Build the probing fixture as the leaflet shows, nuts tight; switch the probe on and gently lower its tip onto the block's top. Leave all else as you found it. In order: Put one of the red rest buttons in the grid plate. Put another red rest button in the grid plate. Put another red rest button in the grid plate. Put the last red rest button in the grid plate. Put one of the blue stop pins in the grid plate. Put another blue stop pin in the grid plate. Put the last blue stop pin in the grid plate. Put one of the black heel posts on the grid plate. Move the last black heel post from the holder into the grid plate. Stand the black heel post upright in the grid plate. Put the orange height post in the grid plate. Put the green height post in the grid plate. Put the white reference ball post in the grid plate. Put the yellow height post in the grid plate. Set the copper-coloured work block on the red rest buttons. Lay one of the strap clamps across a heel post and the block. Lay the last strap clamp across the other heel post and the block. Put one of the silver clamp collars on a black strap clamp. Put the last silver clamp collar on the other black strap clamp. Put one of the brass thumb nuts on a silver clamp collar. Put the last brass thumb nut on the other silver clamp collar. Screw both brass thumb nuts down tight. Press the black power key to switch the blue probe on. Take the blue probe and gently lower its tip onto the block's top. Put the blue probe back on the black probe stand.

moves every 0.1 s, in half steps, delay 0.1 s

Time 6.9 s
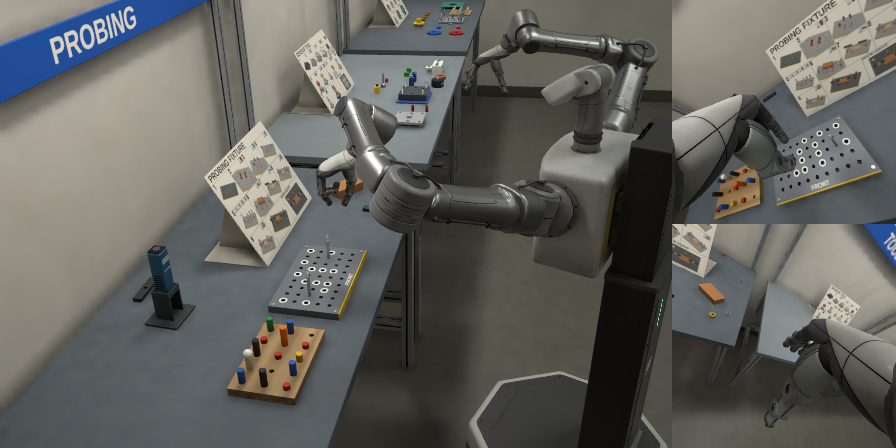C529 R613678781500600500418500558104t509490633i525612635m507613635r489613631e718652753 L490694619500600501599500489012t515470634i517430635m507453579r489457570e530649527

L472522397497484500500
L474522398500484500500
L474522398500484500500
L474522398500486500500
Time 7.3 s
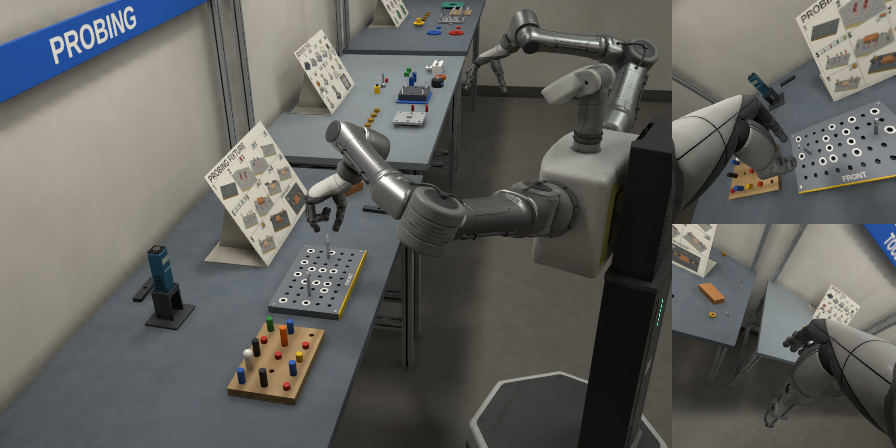C529 R613678781500600500418500558104t509490633i525612635m507613635r489613631e718652753 L484700597500600500600500501015t515472634i516428636m507453580r489457571e542653513

L474522398500486500500
L474524398499484501500
L475524399499484501500
L474524398500484500500e542510471
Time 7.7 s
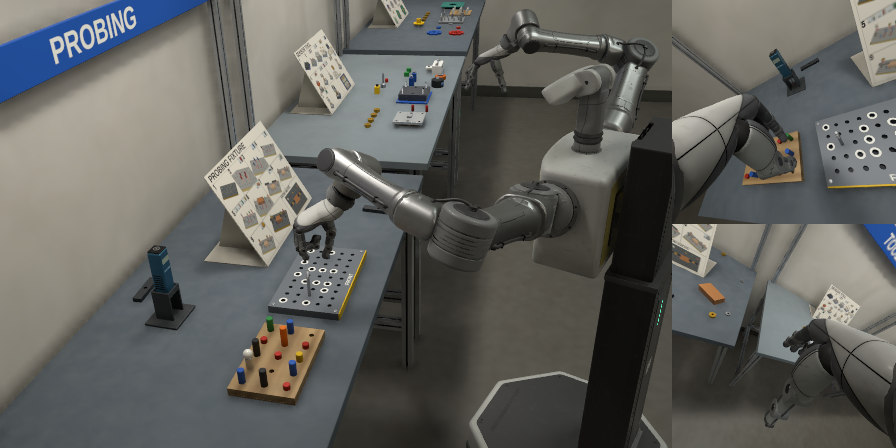C529 R613677781500600500418500558104t509490633i525612635m507613635r489613631e718652753 L478705574500600500599500512015t515472634i516428636m507453580r489457571e554654504

L474524398500484500500
L472524399499486501500
L474526398499486501500
L475526399499484501500
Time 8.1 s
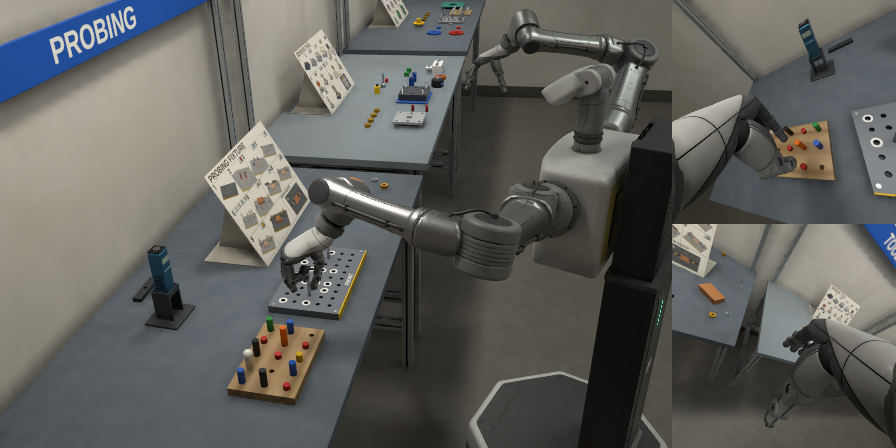C529 R613677781500600500418500558104t509490633i525612635m507613635r489613631e718652753 L471711552501600500597499523015t515472634i516428636m507453580r489457571e562655500

L475526399500484503500e521506489
L474528401500486503500e512508492
L474530401499486501500e507504495
L477532409500486500500
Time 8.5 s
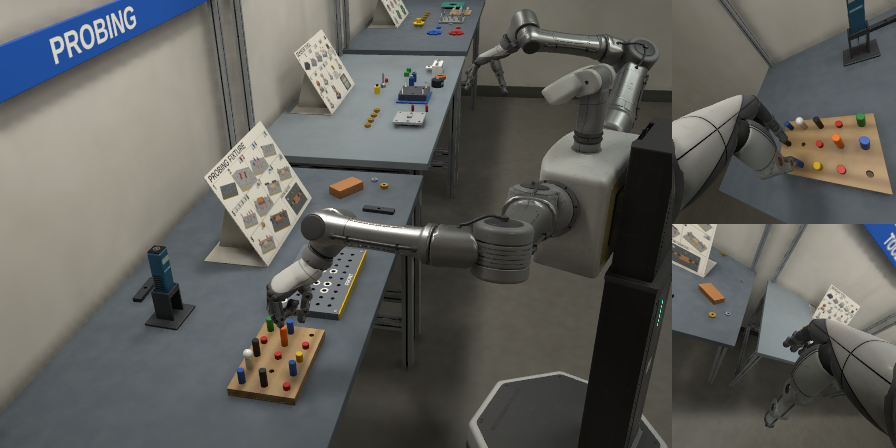C529 R613677781500600500418500558104t509490633i525612635m507613635r489613631e718652753 L465718530500600500594500534015t515472634i516428636m507453580r489457571e566656498

L479534422500488500500
L488534448499492501500
L496534478
L501522493
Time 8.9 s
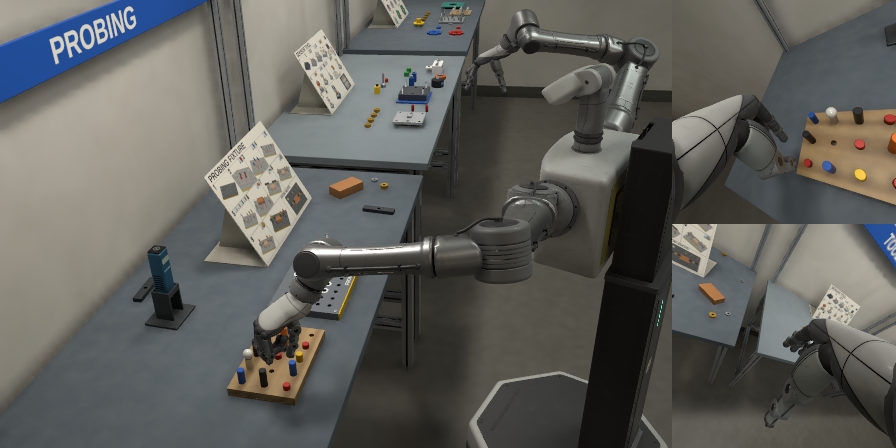C529 R613677781500600500418500558104t509490633i525612635m507613635r489613631e718652753 L461726515501600500591499541015t515472634i516428636m507453580r489457571e565656498

L503506500
hold
L501498501
hold
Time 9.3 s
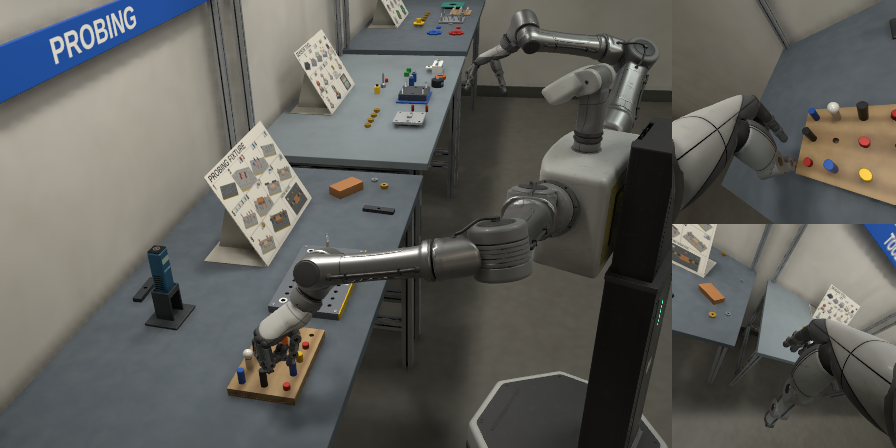C529 R613677781500600500418500558104t509490633i525612635m507613635r489613631e718652753 L461728515500600500591500541015t515472634i516428636m507453580r489457571e565656498

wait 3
L503496500
L504494501
hold
hold
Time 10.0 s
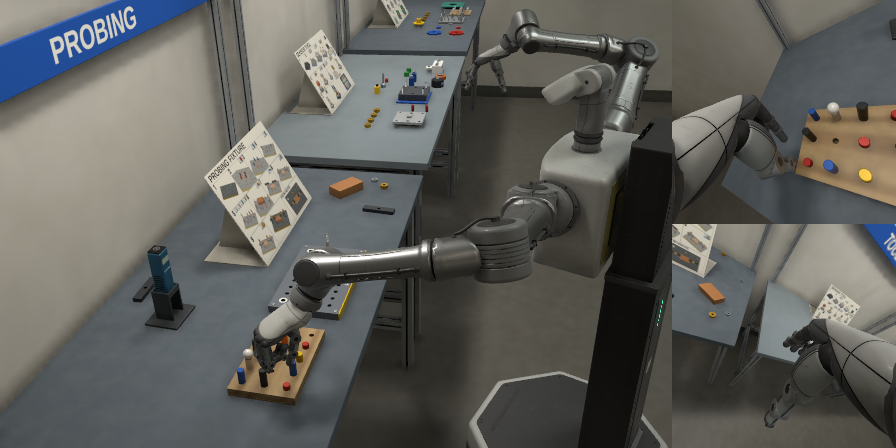C529 R613677781500600500418500558104t509490633i525612635m507613635r489613631e718652753 L461728515500600500591500541015t515472634i516428636m507453580r489457571e565656498

hold
L499492513
L497486530
L494488551
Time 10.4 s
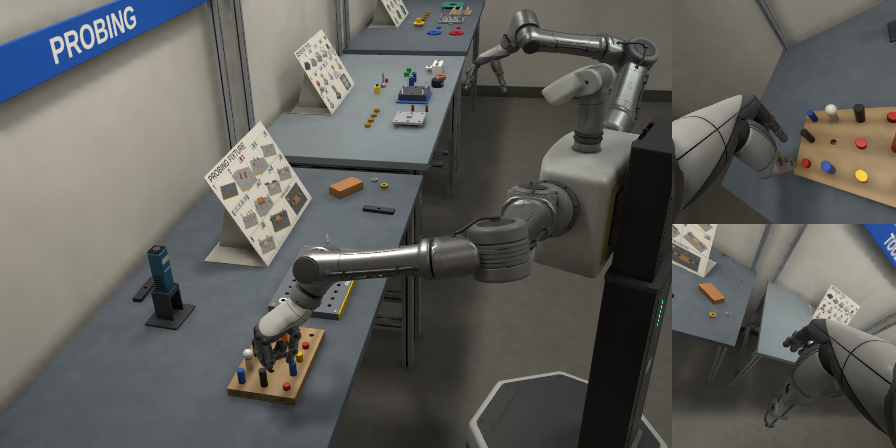C529 R613677781500600500418500558104t509490633i525612635m507613635r489613631e718652753 L461726518500600500591500541015t515472634i516428636m507453580r489457571e564656499

L492496568
L490508580
L489520584
L491534570
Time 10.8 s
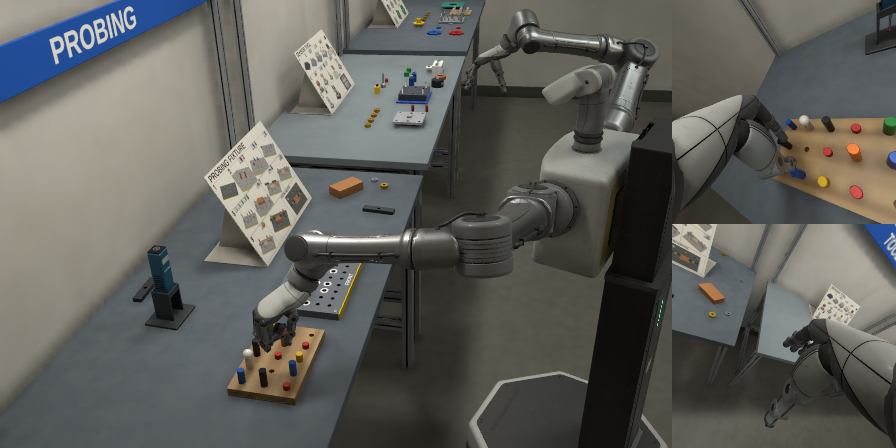C529 R613678781500600500418500558104t509490633i525612635m507613635r489613631e718652753 L458728535500600500591500541015t515472634i516428636m507453580r489457571e555656503

L494544548
L497542524
L502532507
L504516501
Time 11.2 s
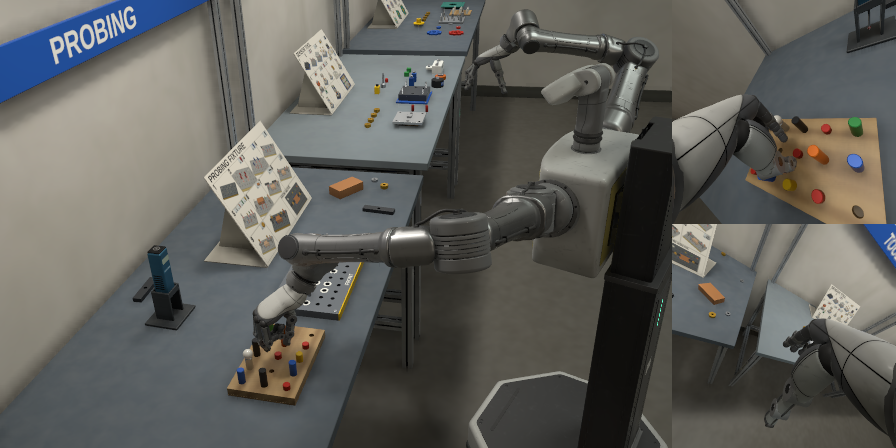C529 R613677781500600500418500558104t509490633i525612635m507613635r489613631e718652753 L457737542501600500591500541015t515472634i516428636m507453580r489457571e549656507

hold
hold
L501498499
hold
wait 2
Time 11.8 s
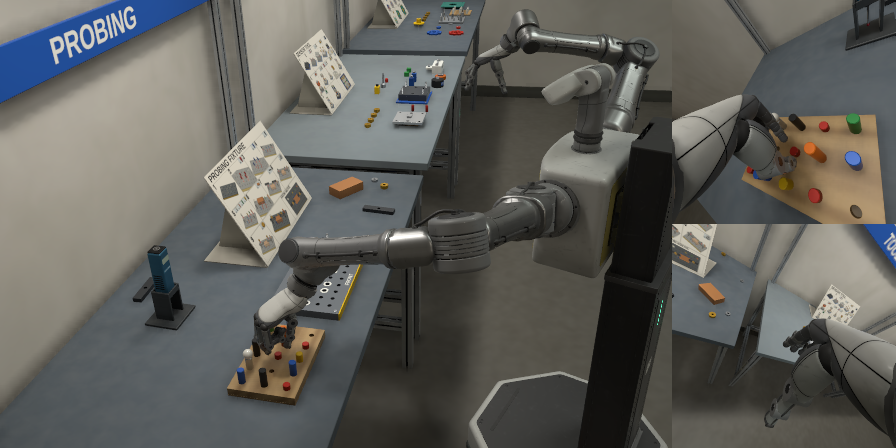C529 R613677781500600500418500558104t509490633i525612635m507613635r489613631e718652753 L457738542500600500591500541015t515472634i516428636m507453580r489457571e549657507

L500506500
L499514501
L499518501
L500518500t500498500i500502500
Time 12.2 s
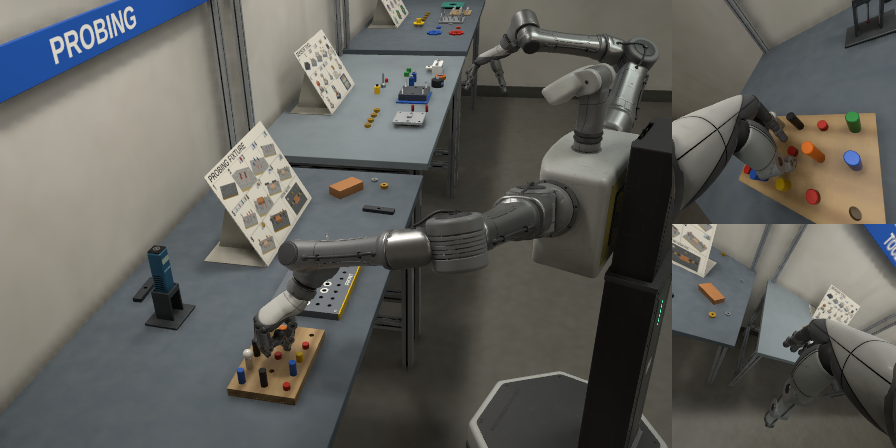C529 R613677781500600500418500558104t509490633i525612635m507613635r489613631e718652753 L457741542501600500591499541015t515472634i516428636m507453580r489457571e547657507

L501512499t501495500i501506500
L501504499t501495500
Lt501496500i501506500
Lt500496500i500506500
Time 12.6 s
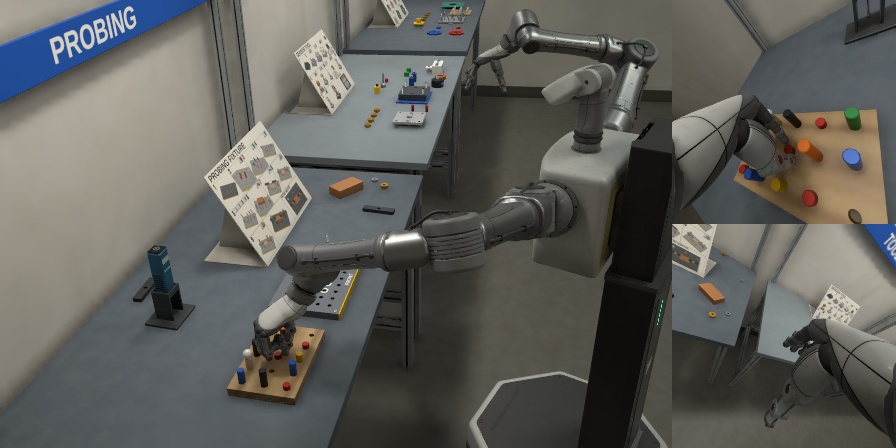C529 R613677781500600500418500558104t509490633i525612635m507613635r489613631e718652753 L456743542500600500591500541008t516467634i517433636m507453580r489457571e547657508

hold
Lt501496500
L503500500500498500500t500498499i501505498
Lt500494498i501509497m500500498r500500498
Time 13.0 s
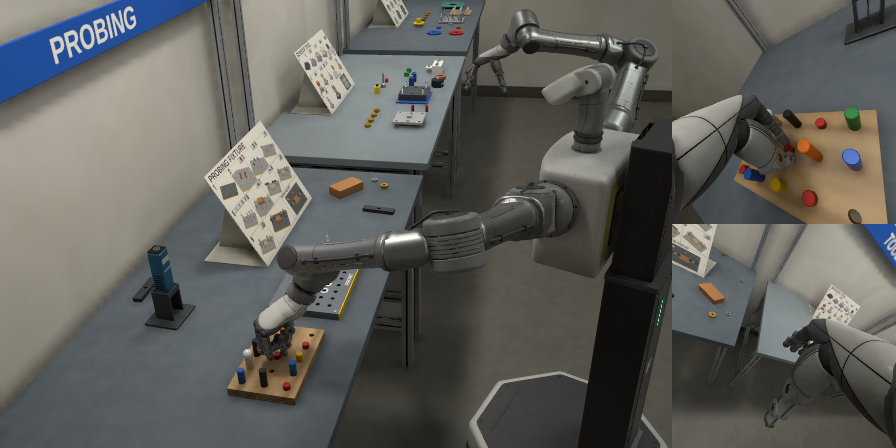C529 R613678781500600500418500558104t509490633i525612635m507613635r489613631e718652753 L457743542500600500591500541005t516465634i517435636m507453580r489457571e547657508

Lt501491497i502511496m500500496r500500497
Lt501489497r500500497
Lt501489497i502510497m500500497r500500497
L503492500t501489497m500500497r500500497
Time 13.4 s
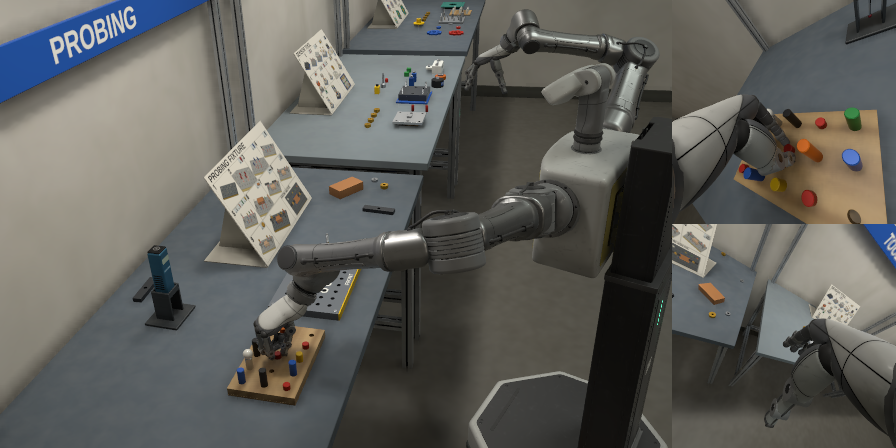C529 R613677781500600500418500558104t509490633i525612635m507613635r489613631e718652753 L457743542500600500591500542004t516465634i517437635m507452576r489457568e547657508

L503480500t501489497m500500497r500500497
L501462501t501489497m500500497r500499497
L503442506t501489497m500500497r500499497
L507426519500502500500
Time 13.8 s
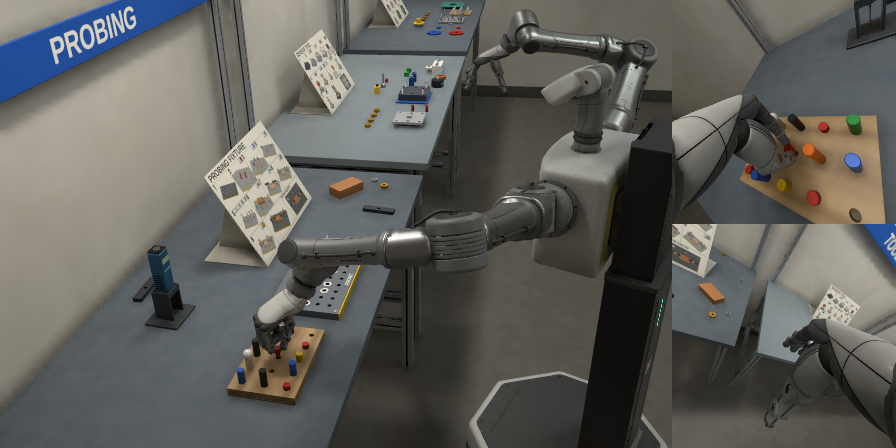C529 R613677781500600500418500558104t509490633i525612635m507613635r489613631e718652753 L457735542500600500591500542004t516464634i518437636m507452573r489456564e549656507

L513420542t501490497i501511496m500500497r500499497
L517426561500504500500
L519440580t501490497m500500497r500499498
L523454591500504500500
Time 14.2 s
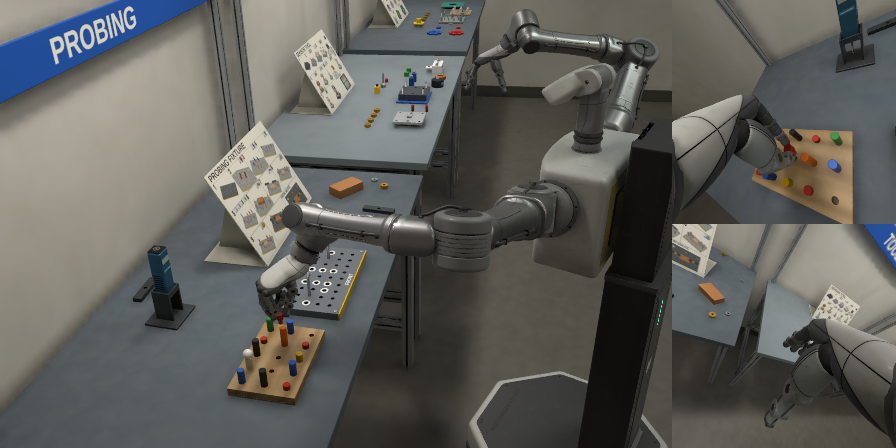C529 R613677781500600500418500558104t509490633i525612635m507613635r489613631e718652753 L460720555500600500592500540004t516464634i517438635m507452570r489455561e549655507

L524466595500504500500
L526476599499504499500
L526484599500504497500
L526492599501506499500e451492548
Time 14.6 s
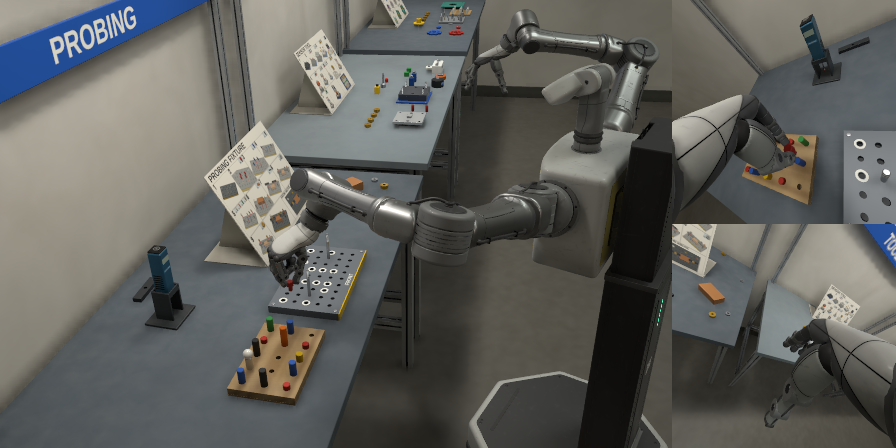C529 R613678781500600500418500558104t509490633i525612635m507613635r489613631e718652753 L465714576500600500593500537004t516464634i517438635m507452568r489454561e540655514

L526498599500506500500e452488553
L528502601500504500500
L527510598500504500500
L526520596500504500500
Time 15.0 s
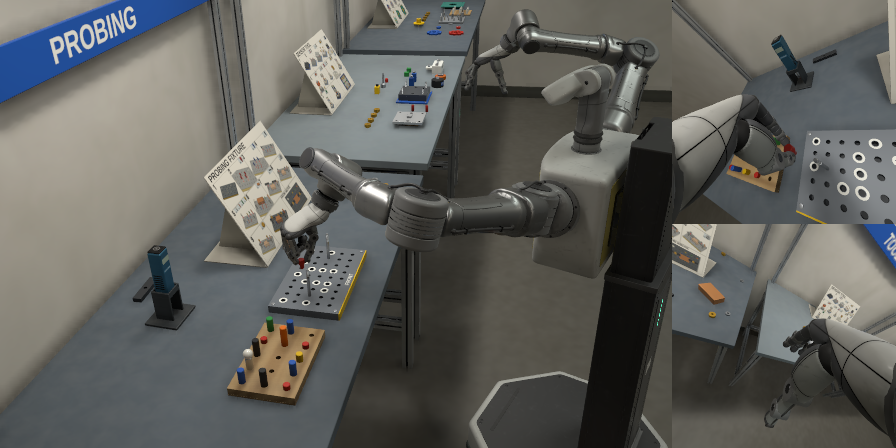C529 R613678781500600500418500558104t509490633i525612635m507613635r489613631e718652753 L471715598500600500594500534004t516464634i517438635m507452568r489454561e529653527

L524526595501504499500
L524534592501506499500
L524546587
L521556573500504500500t502489497i502510497m500499499r500499500e461512573
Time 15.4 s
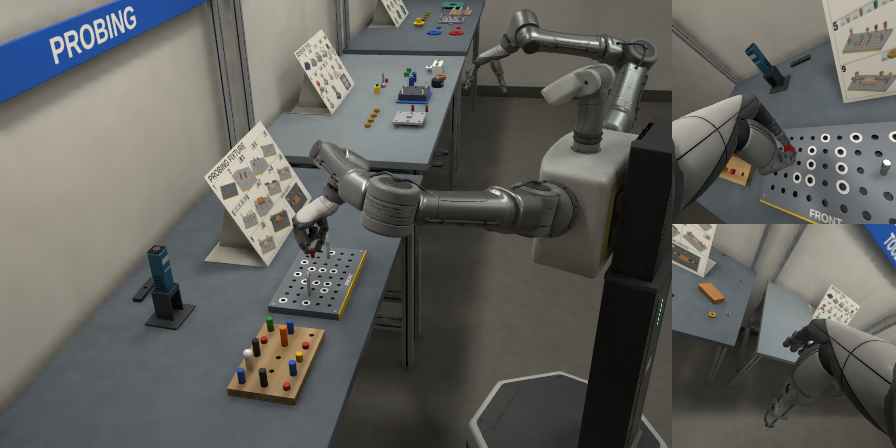C529 R613678781500600500418500558104t509490633i525612635m507613635r489613631e718652753 L476723619500600500595500531004t516464634i517438635m507452568r489454561e518655543

L515564554
L510558533
L505546513
L503530500
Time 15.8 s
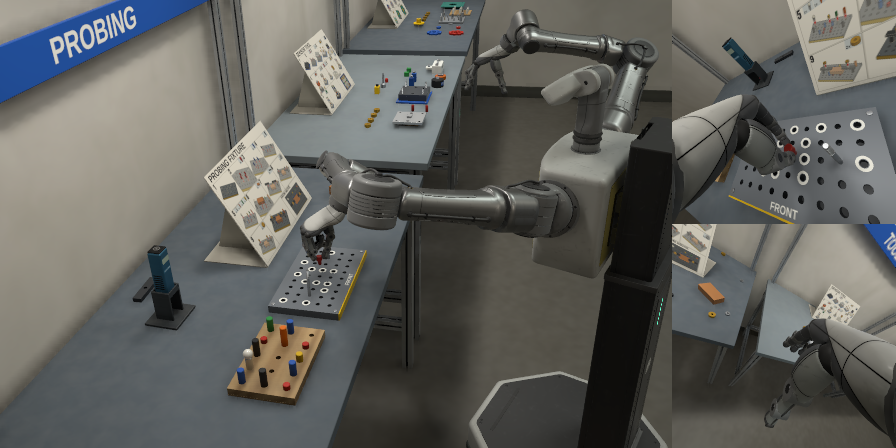C529 R613678781500600500418500558104t509490633i525612635m507613635r489613631e718652753 L478736628500600499596500529004t516464634i518437636m507451568r489454561e513659553

L503512497
L501500499
hold
hold
hold
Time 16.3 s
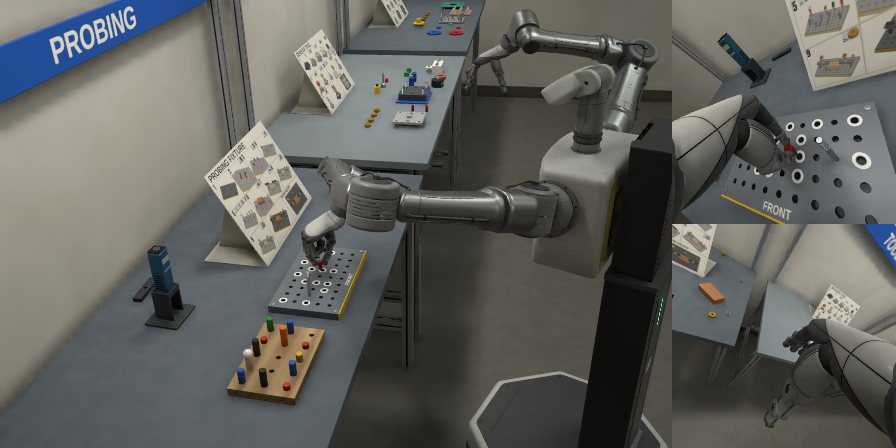C529 R613678781500600500418500558104t509490633i525612635m507613635r489613631e718652753 L478738628500600500596500529004t516464634i518437636m507451568r489454561e513659553

hold
hold
L501500496
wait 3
L509498502505500510500
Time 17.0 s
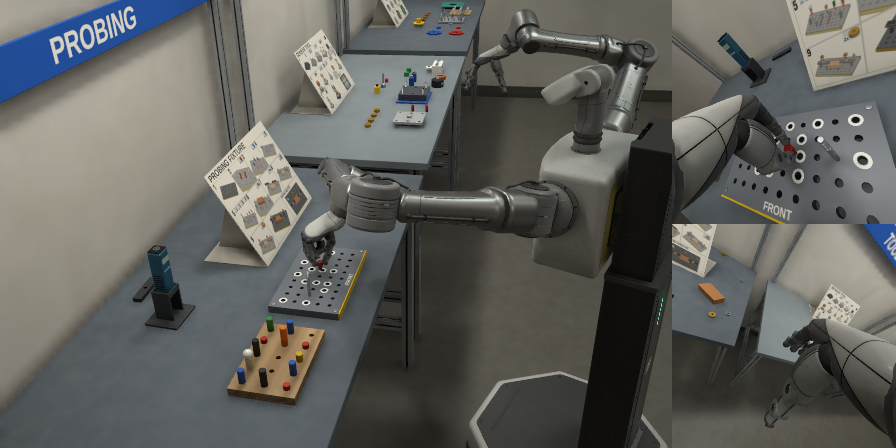C529 R613678781500600500418500558104t509490633i525612635m507613635r489613631e718652753 L478738627500600500596500529004t516464634i518437636m507451568r489454561e513659553

L514500505508500518500
L511502502505500513500
L504504498
L501506499
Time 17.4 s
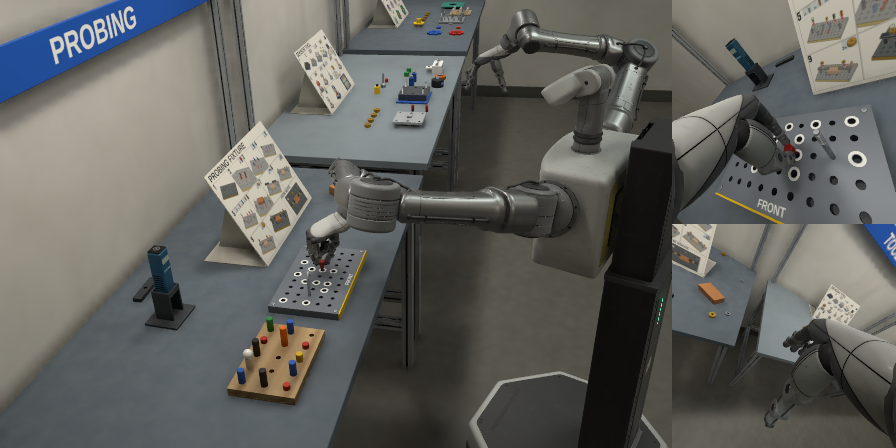C529 R613678781500600500418500558104t509490633i525612635m507613635r489613631e718652753 L480739628492600503595507529004t516464634i518437636m507451567r489454561e513660552

L501508499
L501514499
L503520497t502492498i501507498
L501516499t501497499i500502499
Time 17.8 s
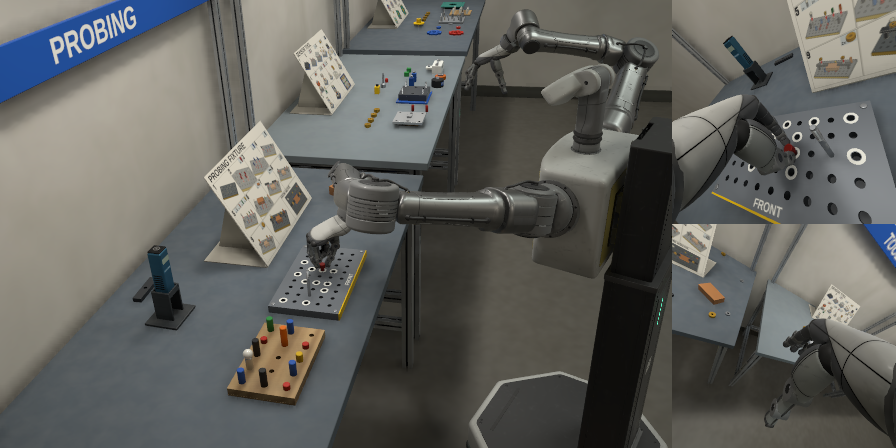C529 R613678781500600500418500558104t509490633i525612635m507613635r489613631e718652753 L480742628492600503595507530004t516464634i518437636m507451567r489454561e512661553

L500506497t500501500i500499500
L500502497
Lt500501500
Lt500502500i500499500
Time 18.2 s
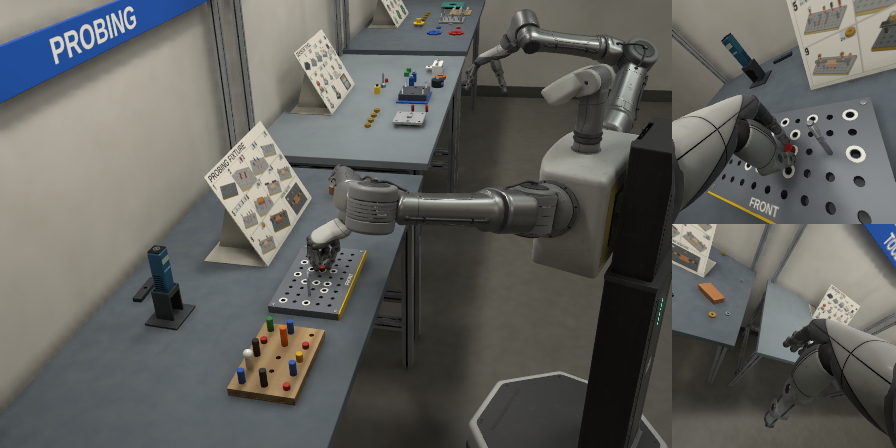C529 R613678781500600500418500558104t509490633i525612635m507613635r489613631e718652753 L480743628492600503595507529006t516465634i518435636m507451567r489454561e512662553

Lt499504500i499497500
Lt499505500
hold
Lt499505501
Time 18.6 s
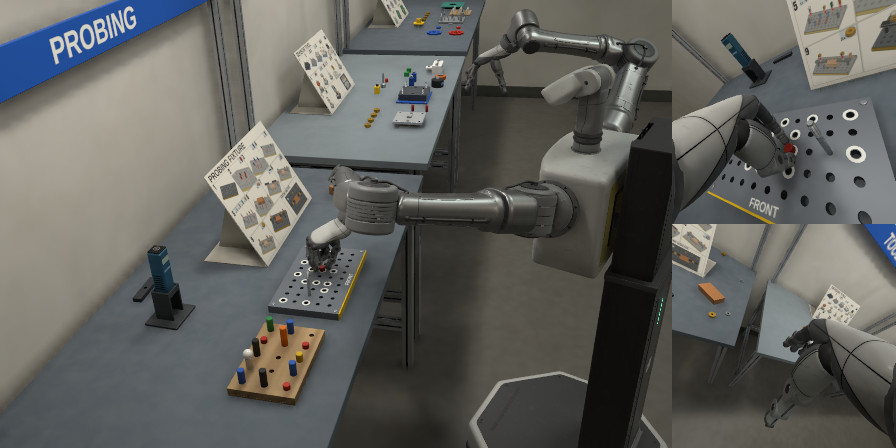C529 R613678781500600500418500558104t509490633i525612635m507613635r489613631e718652753 L480743628492600503595507530009t516467633i517432636m507451567r489454561e512662553

Lt499505501
L501496499t499506501i500499500
L501480499t499509501i500495500m500501505r500502505
L501460496m500502507r500503507
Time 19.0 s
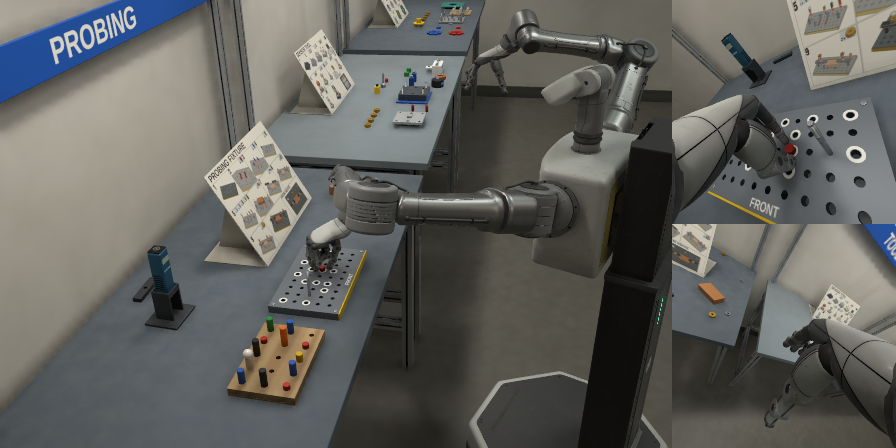C529 R613678781500600500418500558104t509490633i525612635m507613635r489613631e718652753 L479741628492600503595507529015t515472634i517431636m507451568r489454561e512661553

L501436484t500501500m500501505r500503507
L500422470t500497500m500501506r500501506
L496426445m500500506
L492440420499500499500m500500506
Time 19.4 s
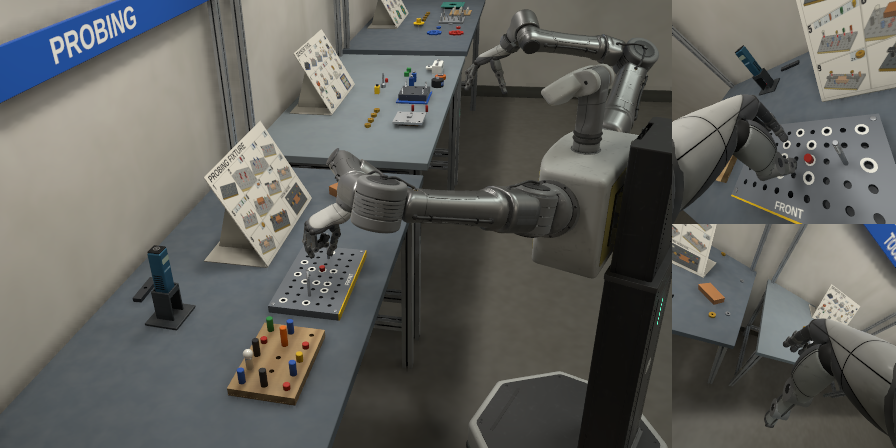C529 R613678781500600500418500558104t509490633i525612635m507613635r489613631e718652753 L479726621492600503595507529016t515473634i517427636m507453577r489457570e518655543

L490458404498500496500t500499500m500500502r500500501
L491476397498500496500t500499500m500500501
L489490393498500496500
L489498393498500496500
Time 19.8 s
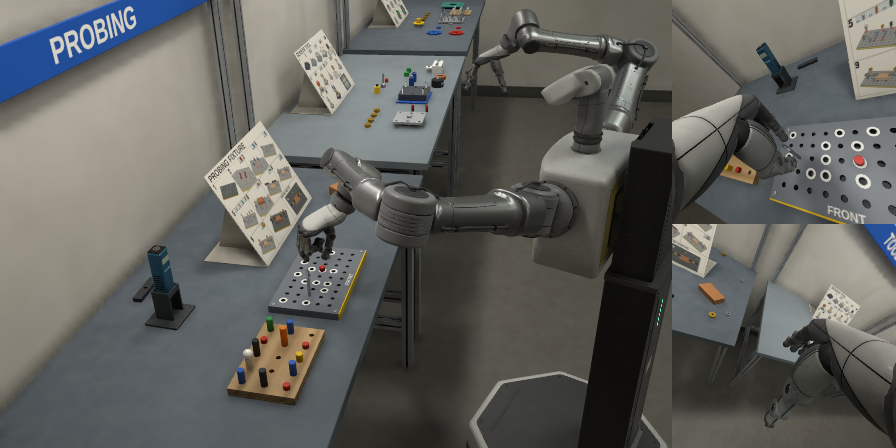C529 R613677781500600500418500558104t509490633i525612635m507613635r489613631e718652753 L477720600495600502596505529015t515472634i517427636m507453579r489457571e531654524

L489506393
L491512394500500497500
L491516394498500496500
L491522394
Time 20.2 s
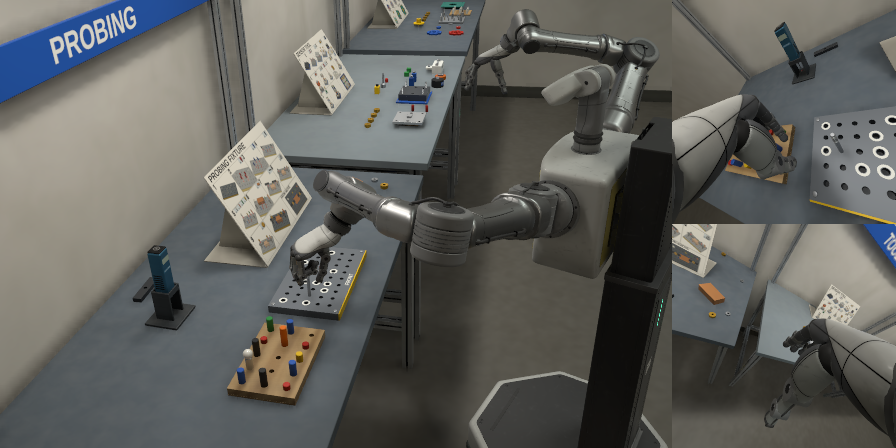C529 R613677781500600500418500558104t509490633i525612635m507613635r489613631e718652753 L474723576498600501596502529015t515471634i517427636m507453580r489457571e545655510

L491528397499500499500
L492532401500500497500
L493536410500498497500e538506475
L494540427499498499500
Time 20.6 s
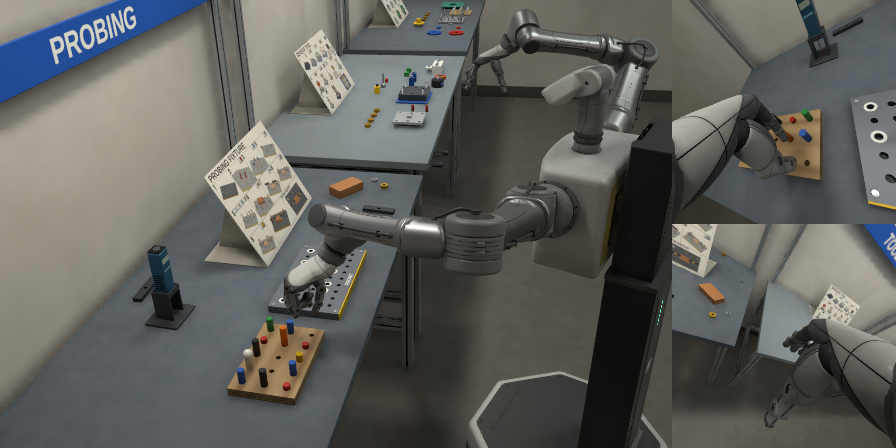C529 R613677781500600500418500558104t509490633i525612635m507613635r489613631e718652753 L472731555500600501596500529015t515471634i517427636m507453580r489457571e557656502

L496540456
L501536482
L501520496
hold
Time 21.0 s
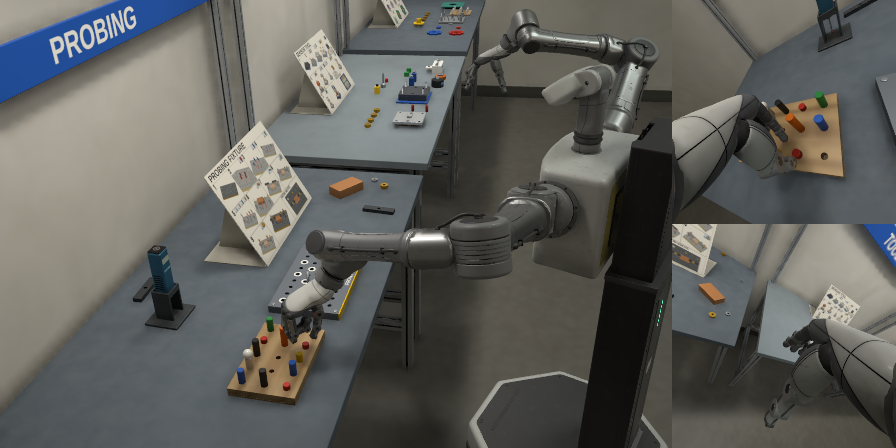C529 R613678781500600500418500558104t509490633i525612635m507613635r489613631e718652753 L471738549500600500596500529015t515471634i517427636m507453580r489457571e557656502

L503498500
hold
hold
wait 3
L501498501
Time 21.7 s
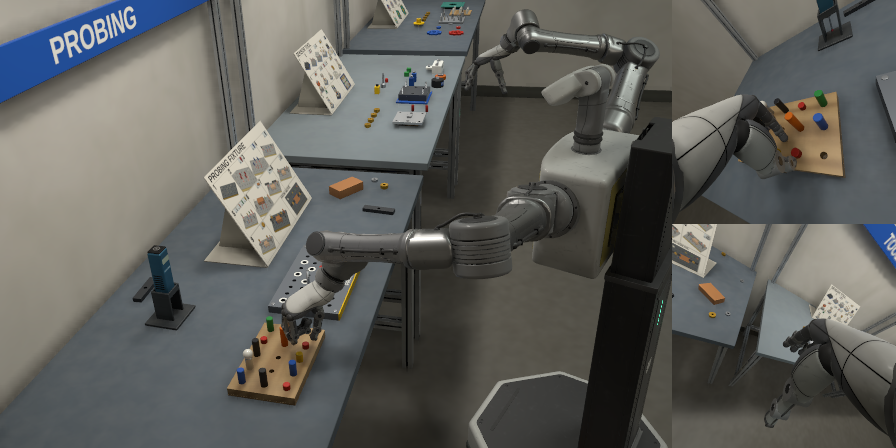C529 R613678781500600500418500558104t509490633i525612635m507613635r489613631e718652753 L471738549500600500596500530015t515471634i517427636m507453580r489457571e557656502

hold
hold
L503498500
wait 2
L503506500
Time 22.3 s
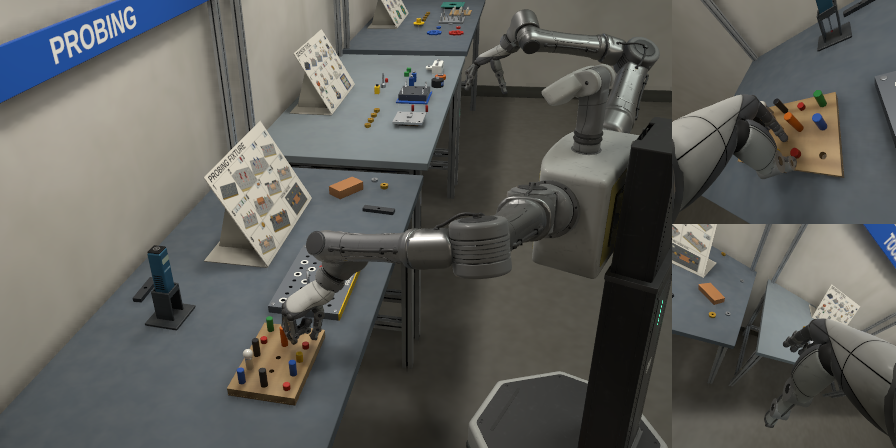C529 R613677781500600500418500558104t509490633i525612635m507613635r489613631e718652753 L471738549500600500596500530015t515471634i517427636m507453580r489457571e557656502

L503514503
L503518503
L504516501t500498500i499503500
L503512500t501495500i500506500
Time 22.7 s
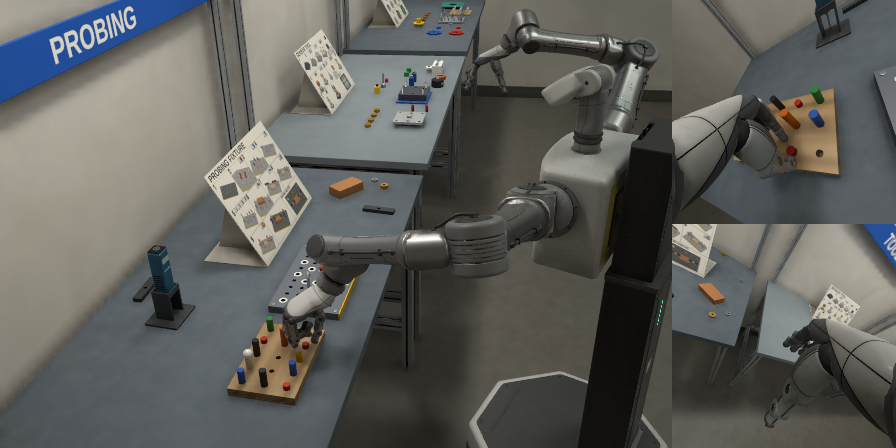C529 R613678781500600500418500558104t509490633i525612635m507613635r489613631e718652753 L472742549500600500596500530015t515471634i517428636m507453580r489457571e556656503

Li500507500
L503500500t501496500i501507499
L503500500t500496500
Lt501496500
